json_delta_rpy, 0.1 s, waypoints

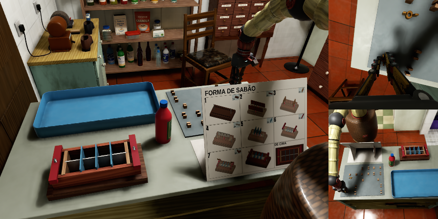R 770 -307 29, 0 -1 -100, -7 100 -1, 14. Base. Camera -14 502 678, 71 -35 -61, -44 -90 1

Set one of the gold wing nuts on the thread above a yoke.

{"arm": {"position": {"x": 0.1, "y": 0.2, "z": 21.3}, "rotation": {"roll": 0.1, "pitch": -0.2, "yaw": -0.1}, "grip": 0.00}, "base": {"forward": 0.1, "left": -0.1, "turn_left": 0.0}}
